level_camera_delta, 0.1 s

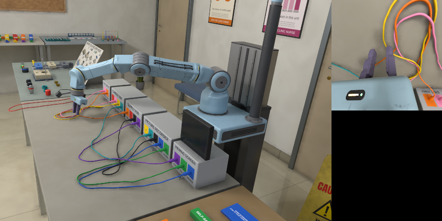R -441 587 1398, -13 98 -12, -69 0 73, 24. Base. Camera 630, 2 37 93, 100 -7 0

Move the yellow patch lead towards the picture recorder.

R498519498 B500500500
